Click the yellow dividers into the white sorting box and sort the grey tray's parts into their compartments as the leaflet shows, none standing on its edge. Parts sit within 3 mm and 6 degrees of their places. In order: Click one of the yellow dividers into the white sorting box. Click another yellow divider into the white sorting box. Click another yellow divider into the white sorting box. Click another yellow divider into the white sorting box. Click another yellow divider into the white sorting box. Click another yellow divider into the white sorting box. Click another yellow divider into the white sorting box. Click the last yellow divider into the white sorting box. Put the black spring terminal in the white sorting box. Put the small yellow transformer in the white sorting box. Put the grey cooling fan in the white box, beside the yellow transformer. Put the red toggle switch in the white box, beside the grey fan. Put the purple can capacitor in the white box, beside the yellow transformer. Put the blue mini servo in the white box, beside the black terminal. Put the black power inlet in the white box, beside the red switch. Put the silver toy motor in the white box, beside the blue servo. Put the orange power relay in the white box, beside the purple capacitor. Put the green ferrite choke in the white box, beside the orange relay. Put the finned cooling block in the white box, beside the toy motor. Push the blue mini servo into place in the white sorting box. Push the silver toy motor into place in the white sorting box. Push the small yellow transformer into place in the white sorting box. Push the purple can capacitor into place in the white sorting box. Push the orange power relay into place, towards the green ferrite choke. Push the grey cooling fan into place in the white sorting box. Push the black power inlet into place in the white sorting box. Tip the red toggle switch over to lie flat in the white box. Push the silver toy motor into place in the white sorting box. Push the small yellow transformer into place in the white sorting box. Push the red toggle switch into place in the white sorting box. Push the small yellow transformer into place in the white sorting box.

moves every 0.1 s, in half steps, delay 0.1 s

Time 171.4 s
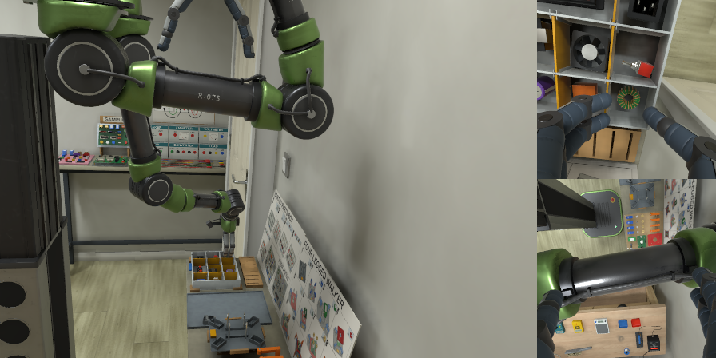C518 R472505443500600500599500517126t500425646i512574647m488574647e515531452 L476694622501600501472500596032t500526645i512477647m488476647e418610550

L491494398501414487500m500500499
L491496387500406486500i500499500
L491496384496402484500
L489498383491400486500t500501500
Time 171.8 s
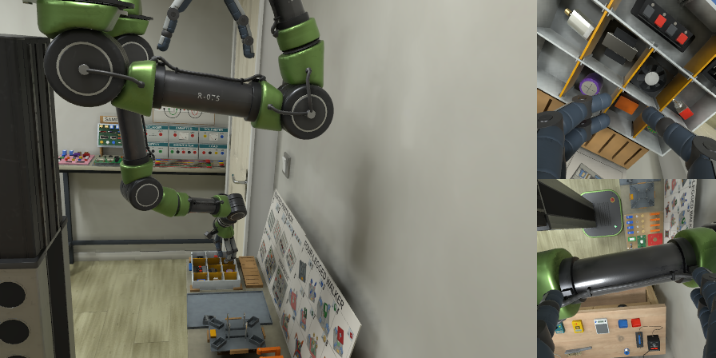C518 R472505443500600500599500517126t500425646i512574647m488574647e515531452 L475694602509599505425504566031t500524645i512476647m488476646e413611544

L489498383486400489500
L489500383482400490500
L492498383479402493500
L492500383475402495500t500501500i500499499m500499500
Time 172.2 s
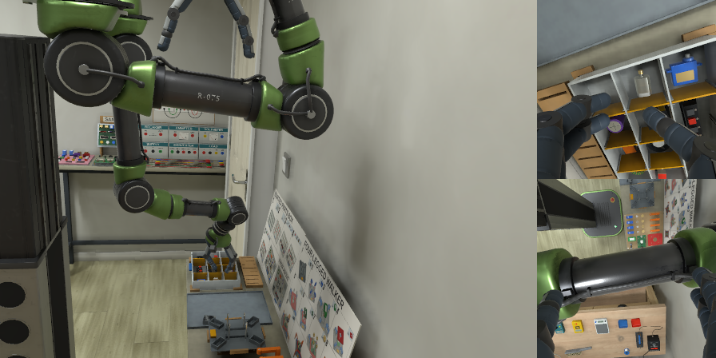C518 R472505443500600500599500517126t500425646i512574647m488574647e515531452 L473694581514599504401513509032t500525645i512476647m488476646e409611541

L492500383473402499500
L491500384472402500500i500499500
L492502386472402506500
L492502386472402512500t500501500m500499500
